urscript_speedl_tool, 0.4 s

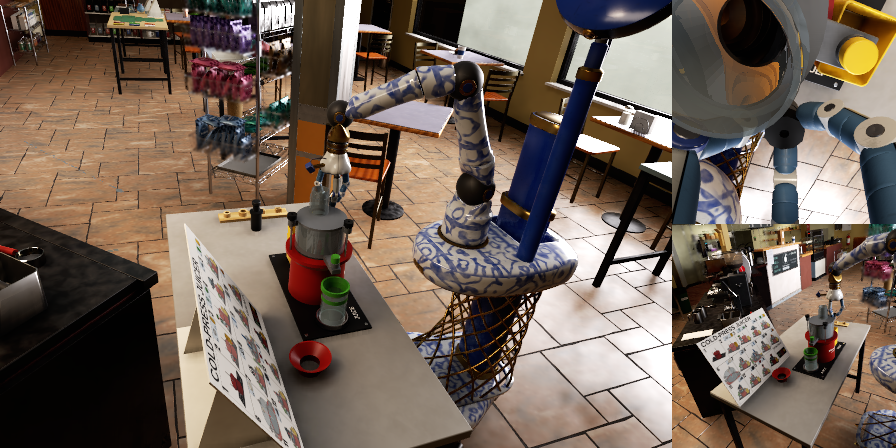R 43 605 1207, 0 100 -1, -14 1 99, 21, tips 0 -19 147, 17 8 147, -15 10 147. Base. Camera 878, 4 50 87, 100 -9 0

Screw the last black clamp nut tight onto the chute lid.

speedl(in_tool([0.001, 0.000, 0.000, -0.01, -0.01, -1.52]), a=5)
rq_move(204)
set_thumb([0.000, -0.023, 0.003])
set_index([0.025, 0.013, 0.004])
set_middle([-0.023, 0.017, 0.005])
set_base([0.000, 0.000, 0.000])
